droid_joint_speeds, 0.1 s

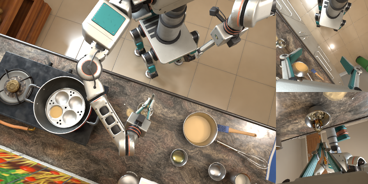R joints 98 57 -110 64 -81 135 10, 489 -392 122, -50 69 -53, -81 -59 0, 8. L joints 122 2 -85 90 -102 117 -128, 414 -65 290, 0 0 -100, 0 100 0, 144. Torso joints 246. Camera 587 -495 1068, -18 7 -98, 43 90 -1

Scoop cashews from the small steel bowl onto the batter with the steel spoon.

[0.05, -0.12, -0.19, -0.38, -0.22, 0.40, -0.52, 0.96, 0.01, 0.00, 0.01, 0.01, 0.00, 0.00, 0.02, 0.00, 0.000]
